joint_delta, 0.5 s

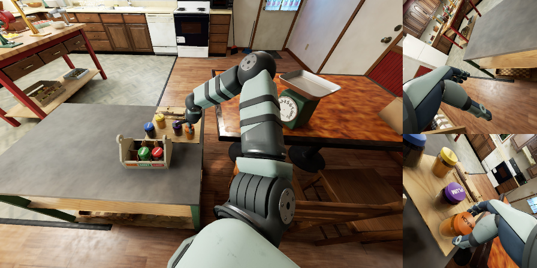R joints 140 47 11 108 41 17 -6, 497 -432 95, -1 0 -100, 79 -62 -1, 60, tips 13 3 105, 20 75 105, 5 75 105, -8 34 55. L joints 167 61 32 114 63 -8 -45, 470 350 283, 0 0 -100, -100 0 0, 81, tips 13 10 103, 18 -89 104, 3 -89 105, -11 -90 102. Torso joints 669. Base. Head -50 48. Camera 104 -60 640, 43 -51 -74, -77 -64 0

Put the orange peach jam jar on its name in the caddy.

R500500500500500500500485t500508500i500492500m500491500r500500500 B500500500
